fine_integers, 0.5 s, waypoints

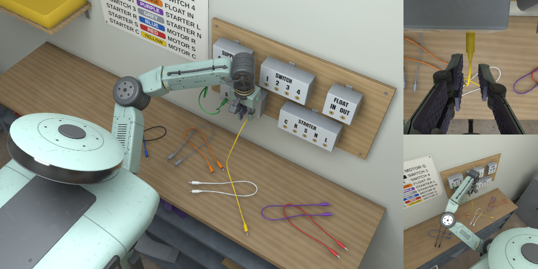R 721 -133 279, 19 0 -98, 1 -100 0, 19. Base. Camera -202 -593 1410, 52 37 -77, 56 -83 -1
72124,-13274,27876,31253,152,3008,1891,0,0,0

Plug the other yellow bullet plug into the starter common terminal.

58155,-17464,28717,31197,-3789,2548,1893,24,-1,1
